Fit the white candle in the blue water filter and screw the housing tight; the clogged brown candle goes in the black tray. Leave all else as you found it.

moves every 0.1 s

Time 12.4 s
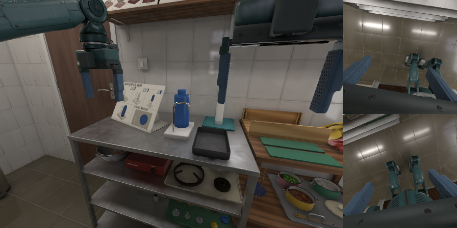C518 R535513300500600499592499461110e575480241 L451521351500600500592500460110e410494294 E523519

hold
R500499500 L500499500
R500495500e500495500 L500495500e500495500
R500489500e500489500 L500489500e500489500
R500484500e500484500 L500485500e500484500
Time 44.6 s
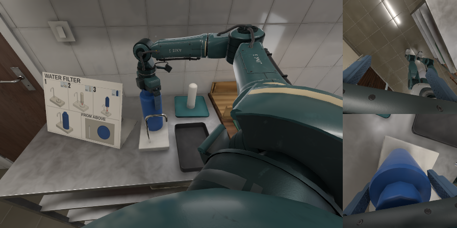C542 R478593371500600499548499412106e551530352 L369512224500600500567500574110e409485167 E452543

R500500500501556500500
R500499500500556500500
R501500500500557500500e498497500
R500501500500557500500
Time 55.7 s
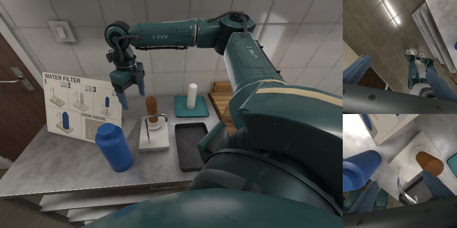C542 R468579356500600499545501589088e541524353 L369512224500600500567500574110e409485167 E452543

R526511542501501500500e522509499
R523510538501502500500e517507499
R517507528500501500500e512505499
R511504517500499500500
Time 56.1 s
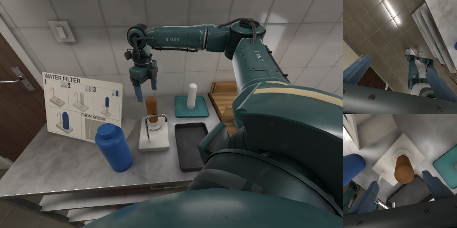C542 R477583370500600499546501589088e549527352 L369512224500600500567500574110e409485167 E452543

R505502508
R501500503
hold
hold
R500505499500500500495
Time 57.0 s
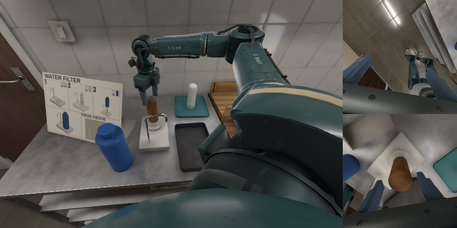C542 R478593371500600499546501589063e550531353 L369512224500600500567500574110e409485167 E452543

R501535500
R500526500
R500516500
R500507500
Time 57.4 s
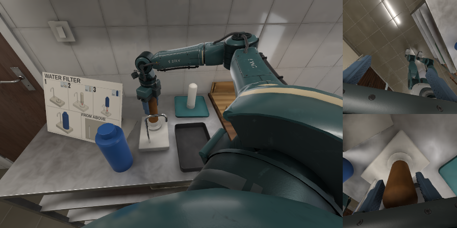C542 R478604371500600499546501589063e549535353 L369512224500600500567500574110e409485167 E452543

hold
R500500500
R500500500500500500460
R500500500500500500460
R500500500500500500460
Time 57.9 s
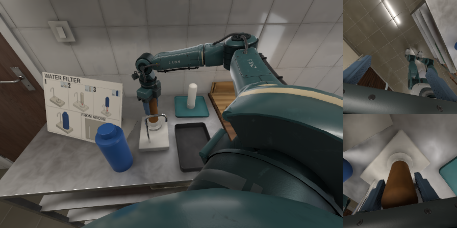C542 R478605371500600499546501589053e549535353 L369512224500600500567500574110e409485167 E452543

R500500500500500500460
R500500500500500500490
R500500500500500500490
R500500500500500500490
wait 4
R500493500
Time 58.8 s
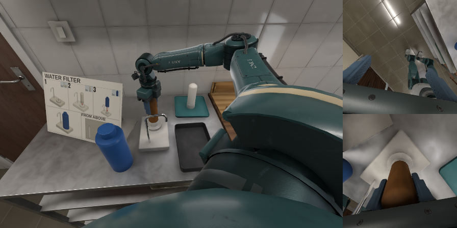C542 R478605371500600499546500589047e549535353 L369512224500600500567500574110e409485167 E452543

R500485500e502492499
R501473500
R505466501500502500500
R514471502500506500500
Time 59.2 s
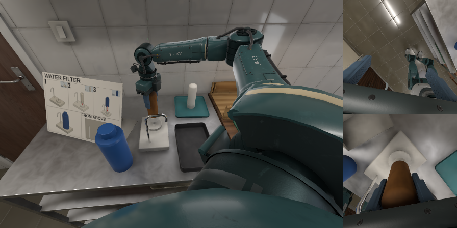C542 R479597371500600499546500589047e551531352 L369512224500600500567500574110e409485167 E452543

R526482504500509500500
R539494505500510500500
R548501505500511500500
R552505501500512500500
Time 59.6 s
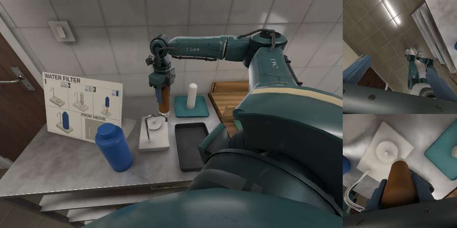C542 R492591373500600500558500582047e566533348 L369512224500600500567500574110e409485167 E452543

R552505495500514499500
R551505486500515499500
R549504479500514500500
R546504473499514500500
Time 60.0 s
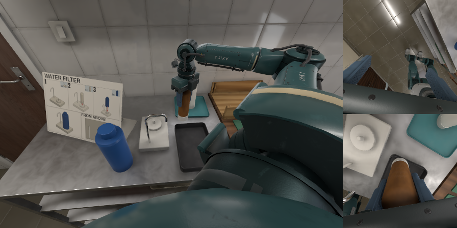C542 R514593370500600500573500568047e585540336 L369512224500600500567500574110e409485167 E452543

R541506469499514500500e535522463
R533511473500511499500e528518467
R524519480499508500500e520511473
R514529488499505500500e512505483
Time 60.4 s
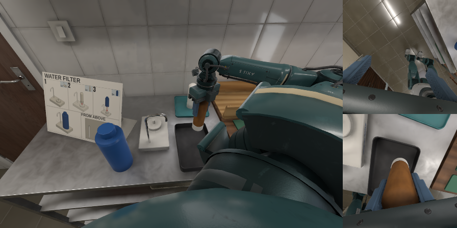C542 R532598357500600500585500552047e598547322 L369512224500600500567500574110e409485167 E452543

R506535495e503502494
R502529498500500499500e500500500
R500518500
R500508500
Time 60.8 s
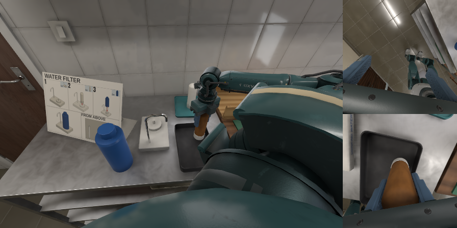C542 R534611356500600499586500550047e599548320 L369512224500600500567500574110e409485167 E452543

hold
hold
hold
R499500500
R499501500
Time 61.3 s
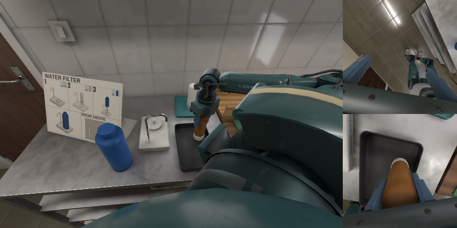C542 R534612356500600500586500550047e599547320 L369512224500600500567500574110e409485167 E452543

R500502500
R500503500
R500504500
R500505499
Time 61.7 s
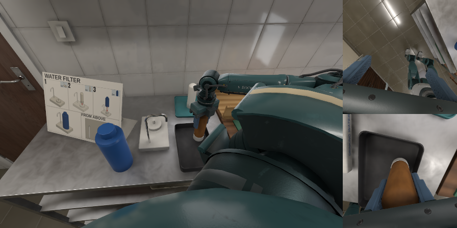C542 R534614356500600500586500550047e599547321 L369512224500600500567500574110e409485167 E452543

R500505499
R500505500
R501504500
R500499500
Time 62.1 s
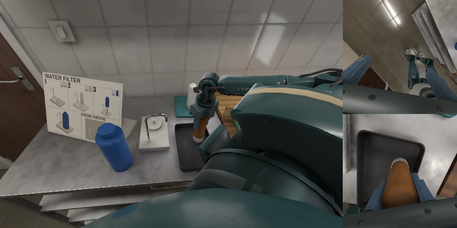C542 R534615356500600500586500551047e599547321 L369512224500600500567500574110e409485167 E452543

hold
hold
hold
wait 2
R500499500500500500527
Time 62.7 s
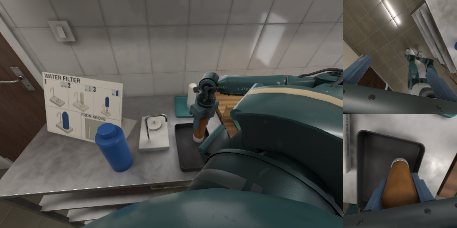C542 R534615356500600500586500550047e599547321 L369512224500600500567500574110e409485167 E452543

R500500500
hold
hold
hold
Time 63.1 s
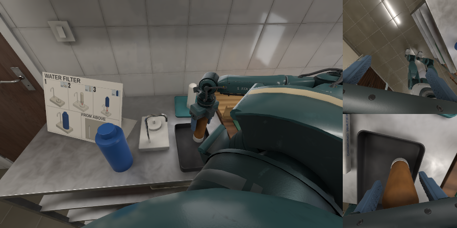C542 R534615356500600500586500550074e599547321 L369512224500600500567500574110e409485167 E452543

hold
hold
R500496500
R500489500
R500476500
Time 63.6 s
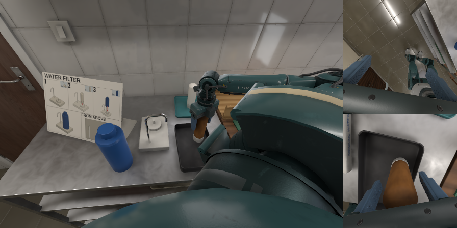C542 R534613356500600500586500550074e599547321 L369512224500600500567500574110e409485167 E452543

R499462501
R499456504500501500500
R499456510500503500503e497502505
R499464521500506500500e490501513
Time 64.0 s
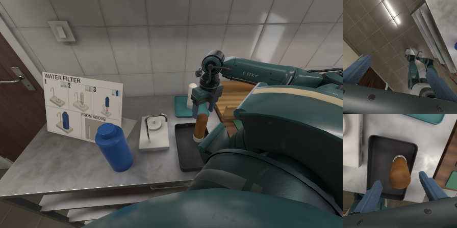C542 R534595358500600500587500549076e599547321 L369512224500600500567500574110e409485167 E452543

R498477534500509500508
R497491544499512499500
R497500551500515499506
R497505554501516500500
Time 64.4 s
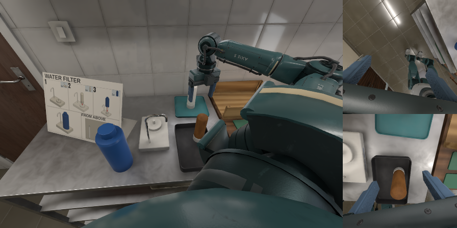C542 R532590376500600499595500533090e591543330 L369512224500600500567500574110e409485167 E452543

R498507555501516500504
R498507556501516499500
R498506555501515499500
R497505553501515500500
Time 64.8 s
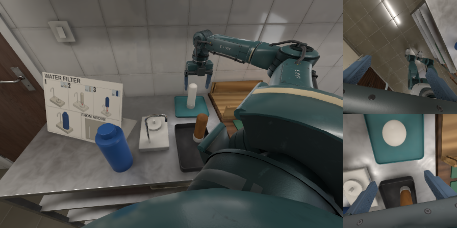C542 R531592400500600499600500510094e578537342 L369512224500600500567500574110e409485166 E452543

R498506550501514500500
R499505540502511499500
R499503527502507499500
R500502514501504500500
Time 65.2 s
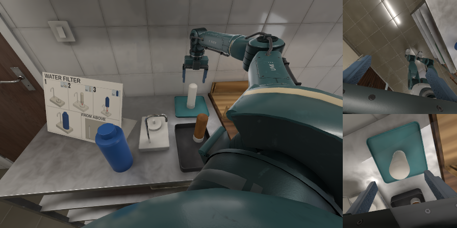C542 R530594415500600499600500494094e563535349 L369512224500600500567500574110e409485166 E452543

R500501506
hold
hold
R501501500501500500494
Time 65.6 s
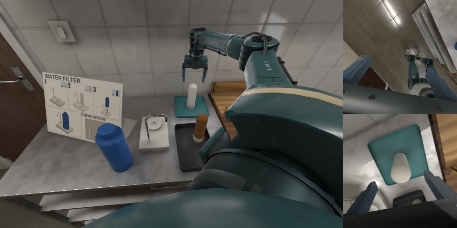C542 R530594418500600499600500491094e561535350 L369512224500600500567500574110e409485167 E452543

R501506500
R500512499500500500481
R500523499
R500532500500500499484
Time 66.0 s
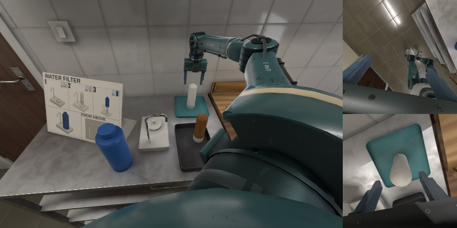C542 R530600418500600500600500491074e561537350 L369512224500600500567500574110e409485167 E452543

R501535500
R500533500
R500526500
R500516500
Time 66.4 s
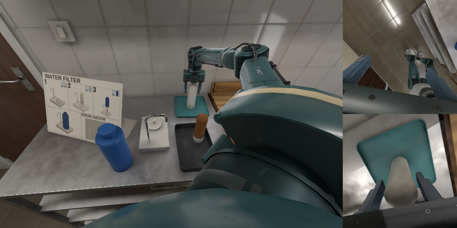C542 R530614418501600499600499491063e559541351 L369512224500600500567500574110e409485167 E452543

R501507500
hold
hold
R500500500500500500460
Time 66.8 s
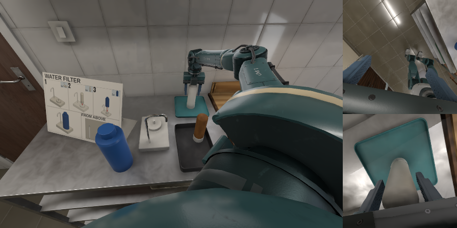C542 R530616418500600500600500491063e559542351 L369512224500600500567500574110e409485167 E452543

R500500500500500500460
R500500500500500500460
R500500500500500500460
R500500500500500500460
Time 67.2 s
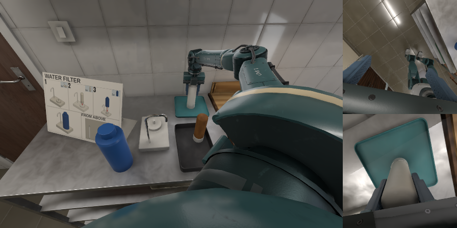C542 R530616418500600500600500491047e559542351 L369512224500600500567500574110e409485167 E452543

R500500500500500500490
R500500500500500500490
R500500500500500500490
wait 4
R499494500
R499486499
R496476496500497500500e506488498 Le500500501
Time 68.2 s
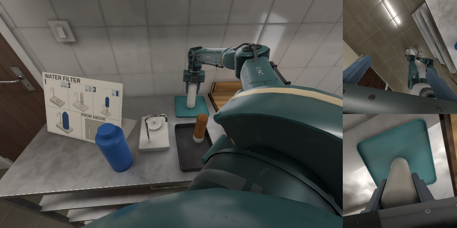C542 R530612417501600500600499492047e559541350 L369512224500600500567500574110e409485166 E452543

R492469492500494500500
R483473485500490500500
R477481480499485501500
R474487477499483501500
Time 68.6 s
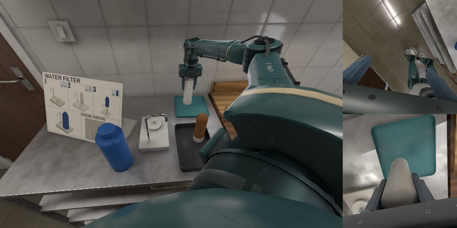C542 R522601410500600500599500510047e564537349 L369512224500600500567500574110e409485167 E452543

R474490475500483500500
R473490475500483500500
R472490475499482500500
R473490475499482500500
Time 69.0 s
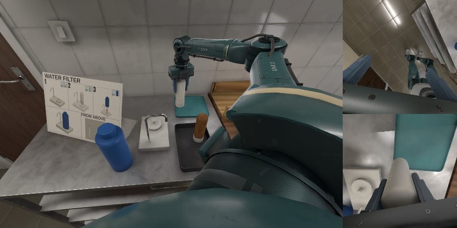C542 R510597399500600500593500536047e565536348 L369512224500600500567500574110e409485167 E452543

R473490475500482501500
R473491475500482501500
R473491475499483500500e491493503
R473490475499483500500
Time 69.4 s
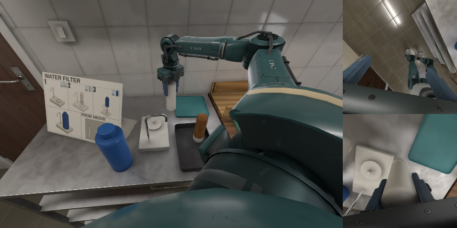C542 R499593388500600500580500560047e563534349 L369512224500600500567500574110e409485167 E452543

R474490475500482500500
R474490475500482500500
R473490475500483500500
R472492475499484500500
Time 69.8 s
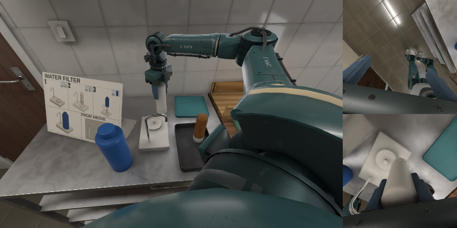C542 R487589377501600500561500579047e558532351 L369512224500600500567500574110e409485167 E452543

R474496476499485501500
R480506481500487501500
R488516488500490500500
R494518494500494500500e495501501
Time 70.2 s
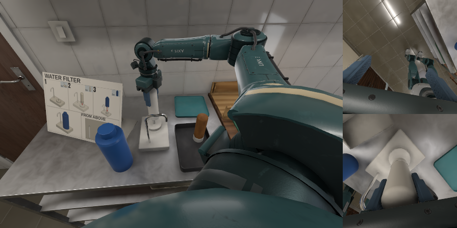C542 R479593370500600500546500589047e552532352 L369512224500600500567500574110e409485167 E452543

R498515498
R500507500
R501502500
hold
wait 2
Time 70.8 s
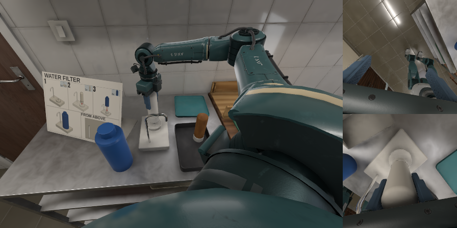C542 R479596370500600500546500589047e552532352 L369512224500600500567500574110e409485167 E452543

R499500501
R499501501
R499502501
R499503502
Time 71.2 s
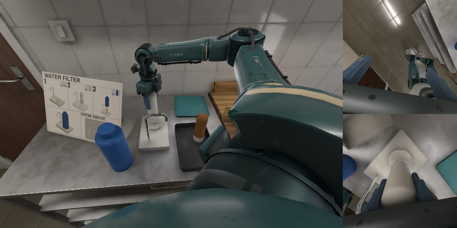C542 R479597370500600500546500589047e551532352 L369512224500600500567500574110e409485167 E452543

R499504501
R500504500
R500504500
R501505500
